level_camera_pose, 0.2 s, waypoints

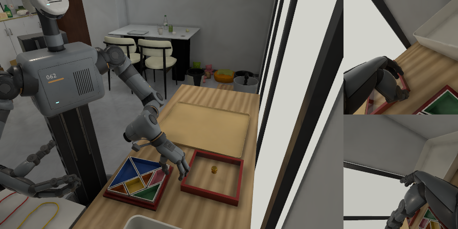R -284 394 407, 76 -17 62, 64 39 -67, 96, tips 17 -13 122, 29 106 123, 6 107 125, -18 107 121. L -6 652 602, 5 100 -5, -91 7 41, 43, tips 17 -17 123, 26 -77 124, 6 -77 124, -13 -41 67. Base. Camera 766, -1 54 84, 100 2 0
R429598352576483562564539433096t500500500i500500500m500500500r500500500 L499663400505600495409507541043t500500500i500500500m500500500r500500500 B500500500

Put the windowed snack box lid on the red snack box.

L511663406511599492412514546043r500500499
